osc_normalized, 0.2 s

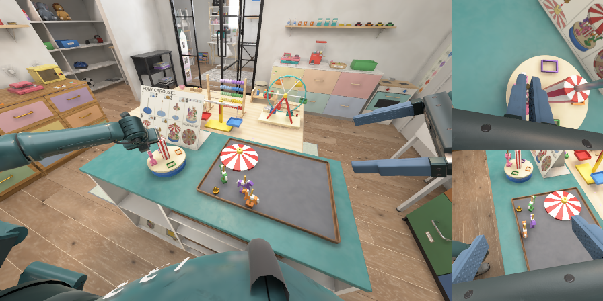R 364 -179 399, 35 73 -58, 94 -29 20, 110. L 536 444 154, 50 41 -76, 62 -78 -1, 6. Base. Camera 112 16 559, 74 14 -66, 19 -98 0

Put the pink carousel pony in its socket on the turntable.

[0.000, 0.000, 0.000, 0.000, 0.000, 0.000, -1.00, 0.000, 0.000, 0.000, 0.000, 0.000, 0.000, 0.67, 0.000, 0.000, 0.000]
